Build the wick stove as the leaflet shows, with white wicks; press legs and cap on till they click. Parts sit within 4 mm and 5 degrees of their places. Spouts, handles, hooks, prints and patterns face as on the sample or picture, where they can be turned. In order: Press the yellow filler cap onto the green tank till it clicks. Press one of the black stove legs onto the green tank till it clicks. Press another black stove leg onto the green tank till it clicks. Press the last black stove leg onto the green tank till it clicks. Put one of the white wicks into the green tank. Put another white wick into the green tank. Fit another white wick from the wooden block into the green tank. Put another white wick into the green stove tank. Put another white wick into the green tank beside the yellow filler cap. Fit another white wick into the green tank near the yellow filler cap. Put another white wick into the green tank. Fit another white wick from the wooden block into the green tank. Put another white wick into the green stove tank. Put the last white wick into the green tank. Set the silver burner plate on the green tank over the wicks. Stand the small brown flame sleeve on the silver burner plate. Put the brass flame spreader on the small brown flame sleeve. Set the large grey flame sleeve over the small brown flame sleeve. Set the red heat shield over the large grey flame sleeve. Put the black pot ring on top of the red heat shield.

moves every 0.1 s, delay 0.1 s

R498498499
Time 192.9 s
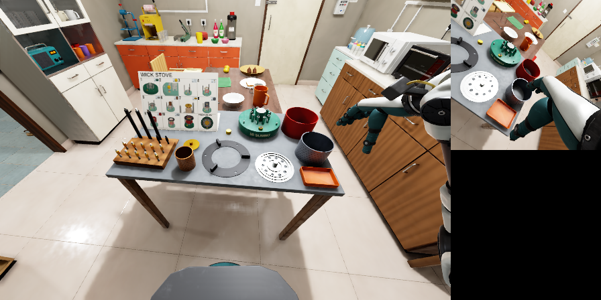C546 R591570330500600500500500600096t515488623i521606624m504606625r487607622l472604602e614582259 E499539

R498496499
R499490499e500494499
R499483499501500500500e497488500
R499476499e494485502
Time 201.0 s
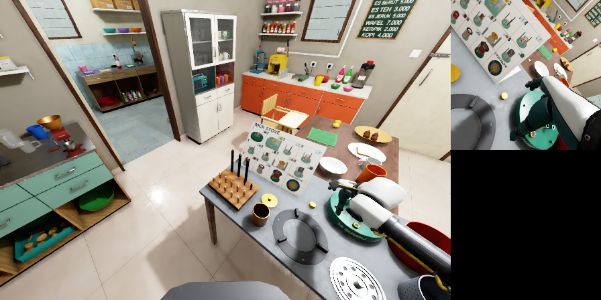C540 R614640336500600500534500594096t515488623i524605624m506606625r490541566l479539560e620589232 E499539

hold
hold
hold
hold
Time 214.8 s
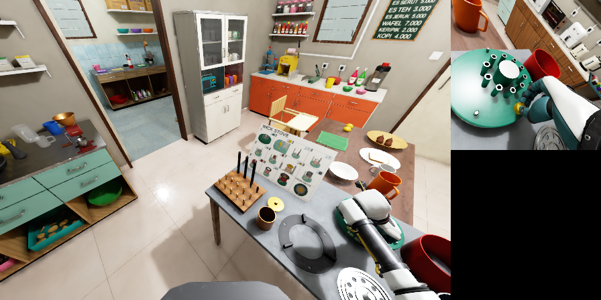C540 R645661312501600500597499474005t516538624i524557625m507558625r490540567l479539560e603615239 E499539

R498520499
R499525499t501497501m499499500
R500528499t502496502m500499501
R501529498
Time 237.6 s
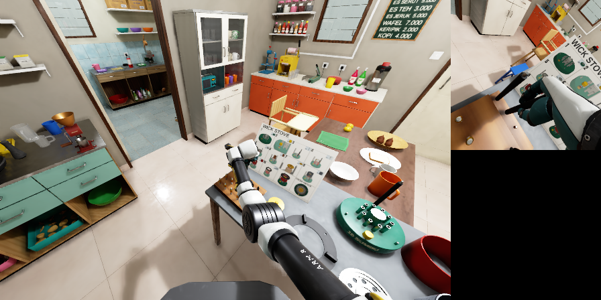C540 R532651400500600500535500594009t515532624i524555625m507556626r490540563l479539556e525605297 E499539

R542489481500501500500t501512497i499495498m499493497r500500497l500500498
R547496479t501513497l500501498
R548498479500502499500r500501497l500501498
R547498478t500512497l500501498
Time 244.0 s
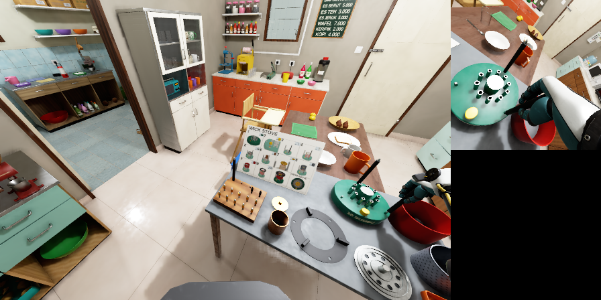C540 R684637335499600500548500587008t514532624i524554625m506556626r490543556l478541551e615589257 E499539

hold
hold
R497497498
hold
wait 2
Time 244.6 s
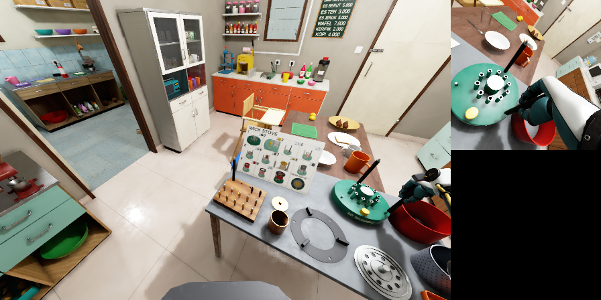C540 R684637335499600500548500587008t514532624i524554625m506556626r490543556l478541551e616589257 E499539

R497502499501500499500
R496505499502500498500
R496507499
R497505498
R498503499t501512497
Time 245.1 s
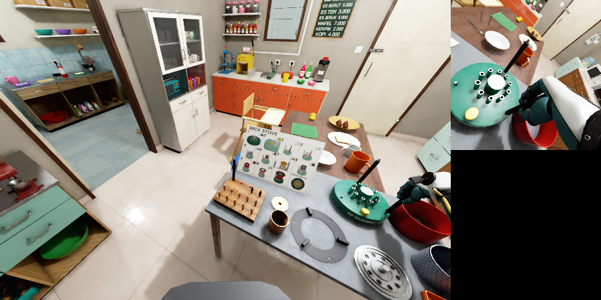C540 R684640336501600502548498587008t514532624i524554625m506556626r490543556l478541551e616590255 E499539

R498500499
hold
hold
hold
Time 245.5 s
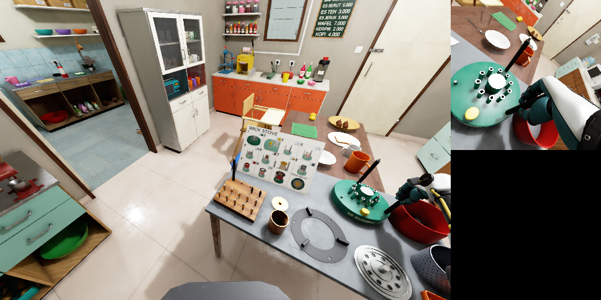C540 R684641336501600502548498587007t515532624i524554625m506556626r490543556l478541551e615591255 E499539

R498503498
R498509498
R497515499
R498516499
R497521498
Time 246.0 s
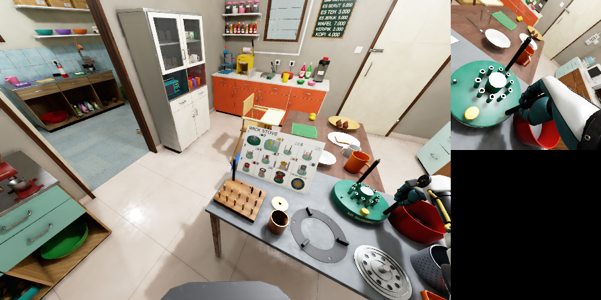C540 R684644336502600502548497587007t515532625i524554625m506555625r490543556l478541551e615592257 E499539

R497525498t501512496i498496498m500494497
R497526498
R498523498
R497515498
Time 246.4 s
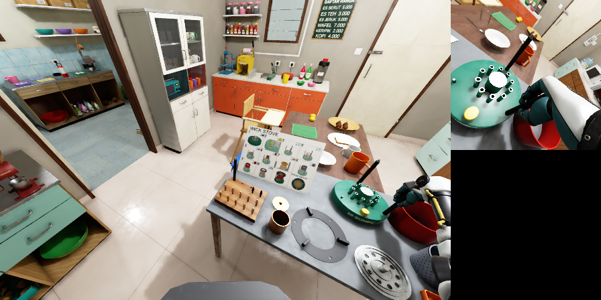C539 R686645337503600503548496587007t515531624i523553625m506554624r490543556l478541551e615592261 E499539

R497507498
R497498498
R497491498
R497490498
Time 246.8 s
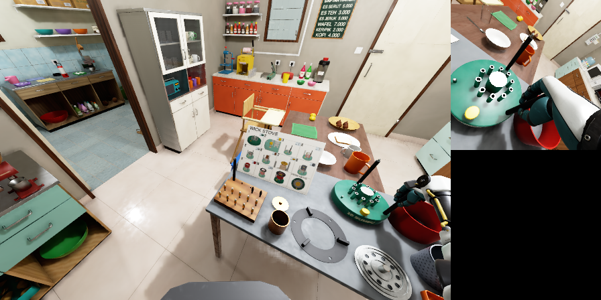C540 R684644336502600502548498588008t515532624i523554625m506555625r490543556l478541551e615592258 E499539

hold
hold
hold
hold
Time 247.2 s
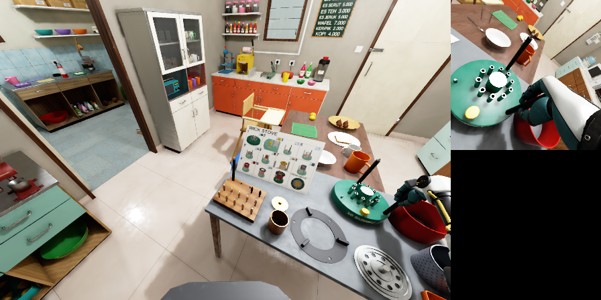C540 R683644335501600501548498587008t515532624i523554625m506555625r490543556l478541551e614591255 E499539

R498495498t500506498i500497499m500496498
R498497498t500499500i500499500m500499500
R498498498t500498500i500502500m500502500
Rt500496500i500504500m500505500
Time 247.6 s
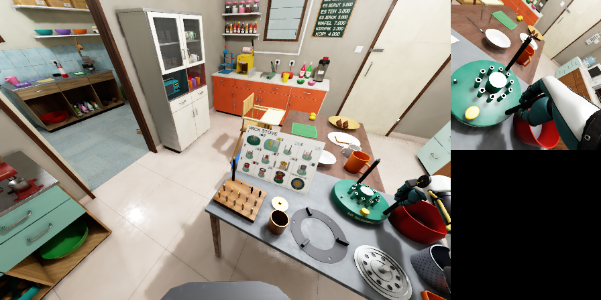C540 R683643335501600502548498587009t515531624i524555625m506556626r490543556l478541551e614591255 E499539

Rt500493500i501511500m500512500r500499502l500499501
Ri500511500m500511500r500496503l501497503
Rt500499500i500508500m500506500r500499505l500498505
Rr500499504l500499503
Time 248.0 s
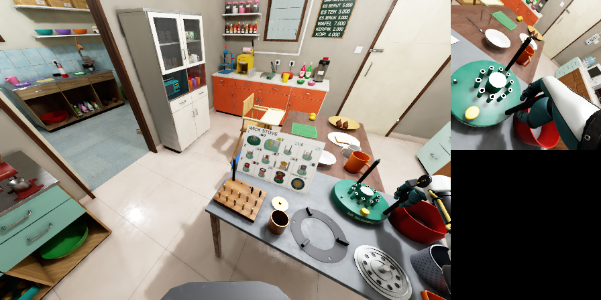C540 R684643336501600502548498587025t515525624i524564625m506566626r490542557l478540552e615591256 E499539

Rr500501505l500500502
Rr500499505l500501503
hold
R498492499r500500502l500501503
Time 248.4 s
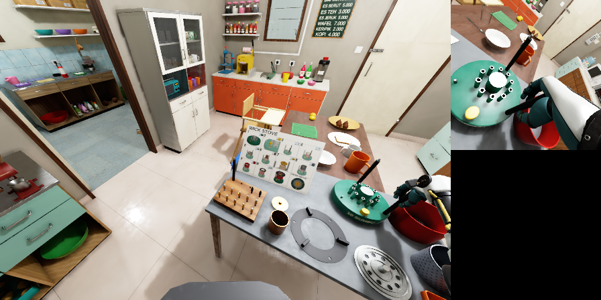C540 R684643335501600502548498587026t515526624i524567625m506567626r490541563l478539556e615591256 E499539

R498482499r500500501
R498468498l501500501
R497458498l501499501
R496453499
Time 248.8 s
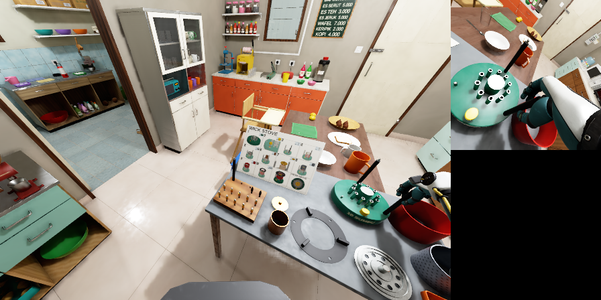C540 R684637336501600502548498587026t515526624i524567625m506567626r490540566l478540559e616589254 E499539

R493452500
R485458503500499500500
R473470507500497500500
R463484511500494500500t500499500i500501500m500501500
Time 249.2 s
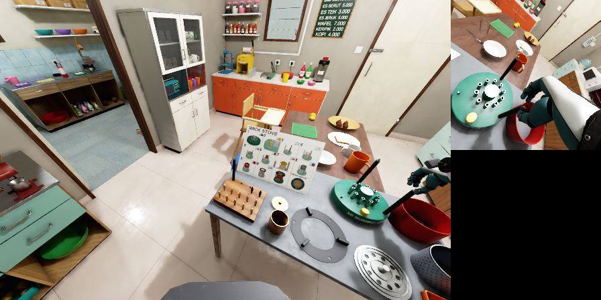C540 R681619336501600502548498588026t515526624i524567625m506567626r490540566l479539560e620581250 E499539

R457495513500490501500
R452500515500488501500
R448501516500488500500
R446502517500489500500
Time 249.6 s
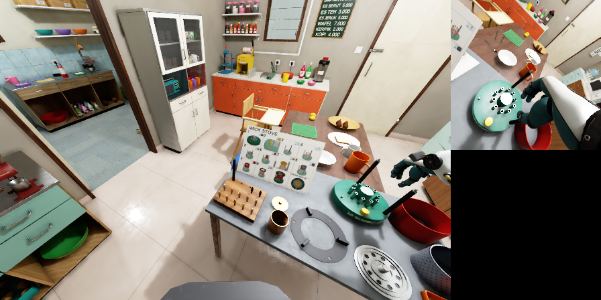C540 R665616342501600502537498593028t515525624i524568625m506568626r490540566l479539560e622578246 E499539

R445502518500489500500
R446502518500489501500
R446502518500489500500
R447502518500489500500
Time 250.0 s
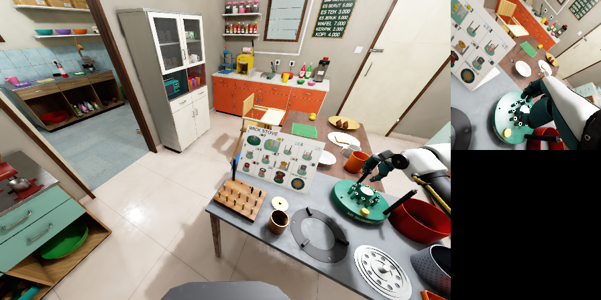C540 R643617350501600502522498598028t515525624i524568625m506568626r490540566l479539560e619587249 E499539

R446502518500489500500
R446501518500489500500
R446502518499489500500
R446502518499489500500
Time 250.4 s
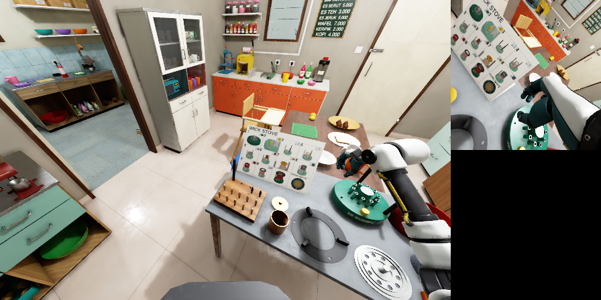C540 R622619357501600502507498600028t515525624i524568625m506568626r490540566l479539560e609601259 E499539

R446502518500489500500
R446502518500489500500
R446502517500490500500
R447502517500490500500
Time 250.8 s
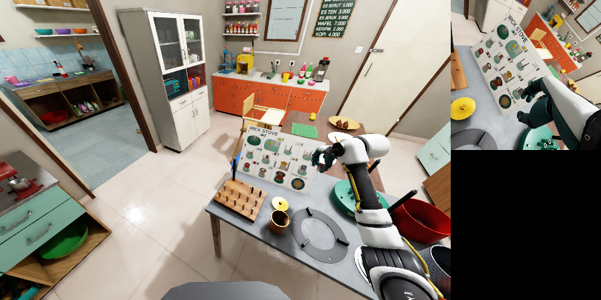C540 R600620365501600501491499600028t515525624i524568625m506568626r490540566l479539560e592611272 E499539

R446502517500489500500
R447501517500489500500
R446501517500489500500
R447502517500489500500
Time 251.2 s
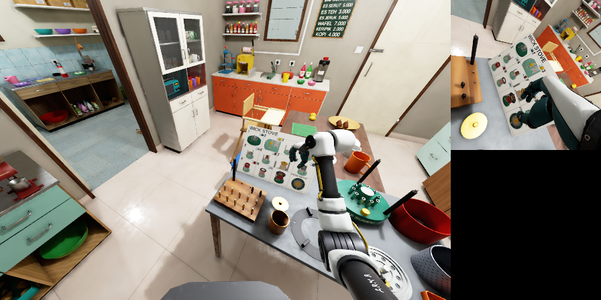C540 R579622373500600501476499597028t515525624i524568625m506568626r490540566l479539560e573615283 E499539

R446502518500489500500
R446501518500489500500
R447501517500490500500
R448502517500490500500
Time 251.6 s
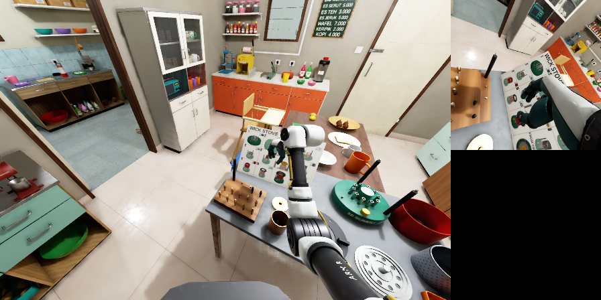C540 R557623381500600501461499592028t515525624i524568625m506568626r490540566l479539560e554614292 E499539

R447502517500489500500
R447501517500489500500
R446501517500489500500
R448501516501489500500
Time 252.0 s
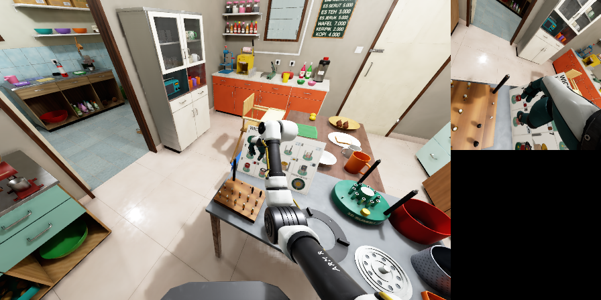C540 R536625388500600500447500585028t515525624i524568625m506568626r490540566l479539560e539607298 E499539

R452501515501489500500
R462504512501492500500
R474510508500496500500
R486511503
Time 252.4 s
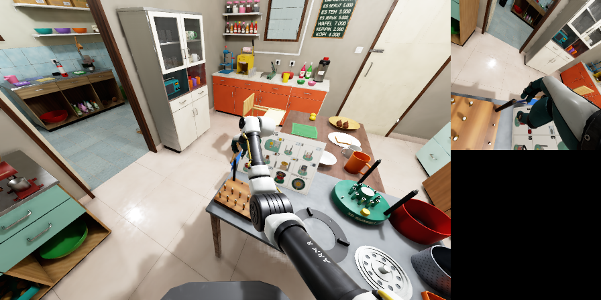C540 R517626395500600500435500576028t515525624i524568625m506568626r490540566l479539560e530599302 E499539

R495505500
hold
R499498499
hold
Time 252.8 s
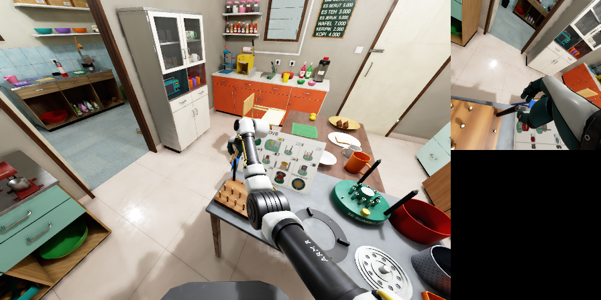C540 R514629396500600500435500576028t515525624i524568625m506568626r490540566l479539560e528598302 E499539

R499500499
R499509499
R499521499
R499533499
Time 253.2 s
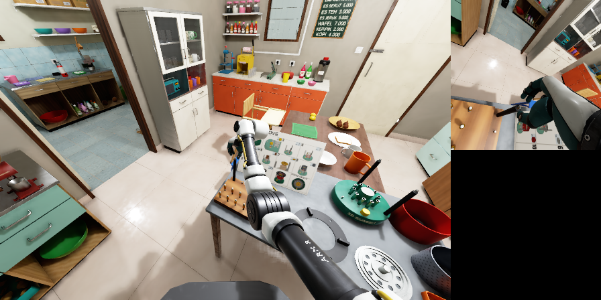C540 R513632396500600500435500576028t515525624i524568625m506568626r490540566l479539560e528598302 E499539

R499539499
R499541499
R499538499t500505500i500496500m500494500
R500529498501500500500
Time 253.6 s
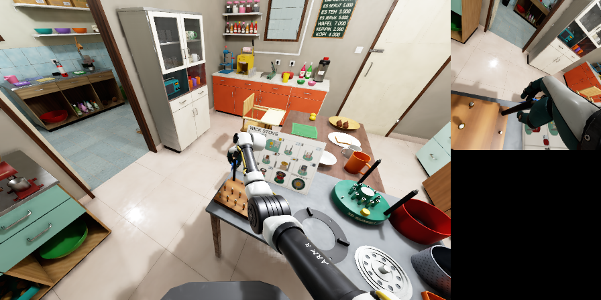C540 R513648396500600500435500576028t515525624i524568625m506568626r490540566l479539560e529601301 E499539

R500518499t500505500i500496500m500494500
R499508499t500504500i500495500m500494500
R499501499t500504500m500494500
Rt500504500i500495500m500494500
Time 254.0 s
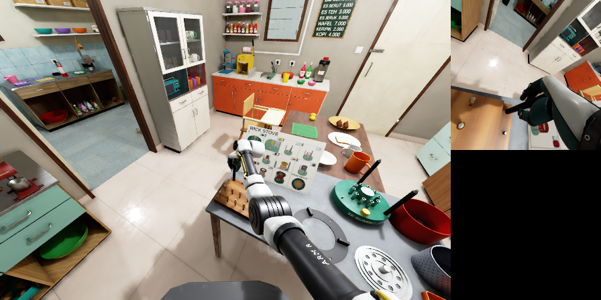C540 R513656396500600500435500576015t515531624i524562625m506560626r490540566l479539560e530601301 E499539

Rt499500500i500495500m500494499
Rt500499500i500495500m500499499
Ri500495500
Ri500495500
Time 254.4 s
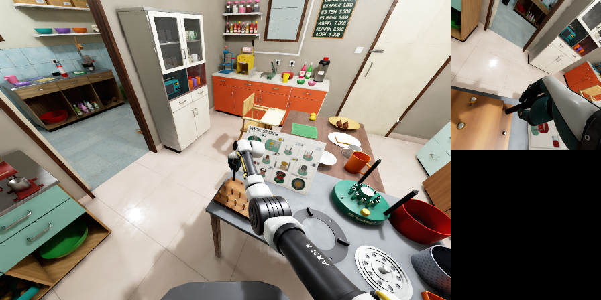C540 R513656396500600500435500576011t515530625i524557625m506556626r490540566l479539560e530601301 E499539

Rt500503500i500499500m500499500
Rt500508498i499498499m500497499r500500499l500500499
Rt501513497i498497498m500495498r500500497l500500497
Rt501510497l501500497
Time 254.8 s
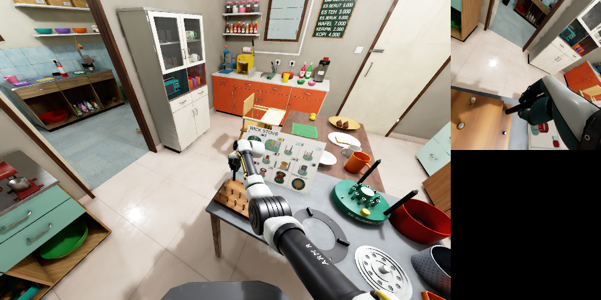C540 R513656396500600500435500576009t515532625i524556626m506556626r490540565l479539559e530601301 E499539

R500499499r500500497
Ri499495498r500500497l501501498
Rl500500498
Rr500500497l500500498
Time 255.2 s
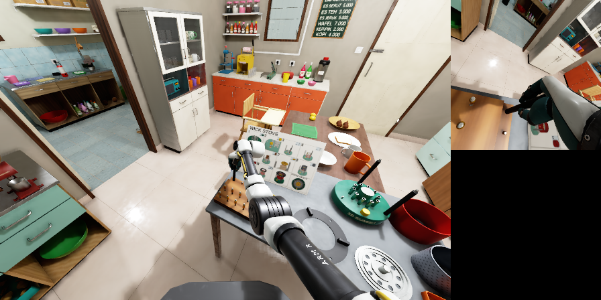C540 R514656396500600501435500576009t515532624i523556625m506556625r490540562l479540556e530601301 E499539

Rr500500497l500500498
hold
R500492499r500501498l500501498
R500481498
R506474497500501500500
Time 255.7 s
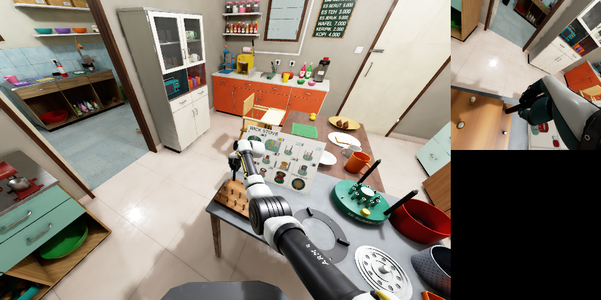C540 R514655396500600500435500576009t515532624i524556625m506556625r491540558l479540553e530602300 E499539

R517473493500503500500r499501499l500501499
R532480489500506500500
R545487485500509500500t501511497i499495498m500495498l500501499
R553492483500510500500t501512497i499494498r500501499
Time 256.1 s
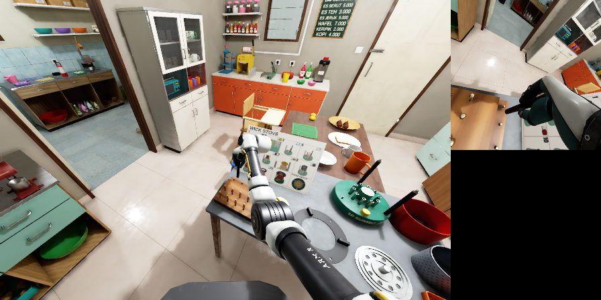C540 R521646394500600501438499578009t515532624i524556625m506556625r490541557l478541552e533606298 E499539

R555493482500510500500
R554493483499510500500m499494497r500501499
R553493483499510500500r500501499
R553494483500510500500
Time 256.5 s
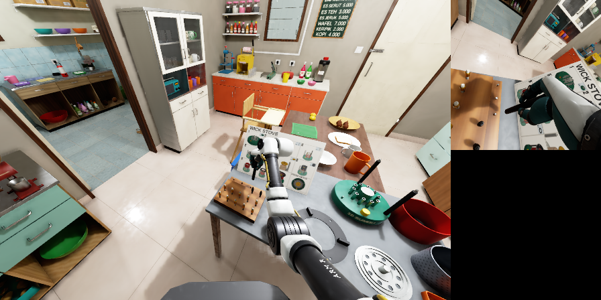C540 R543644387500600501450499587008t515533625i524556625m506556625r490542556l478542551e544615292 E499539

R554494482500510500500
R555493483500511500500
R555492483500511500500
R554493483500510499500
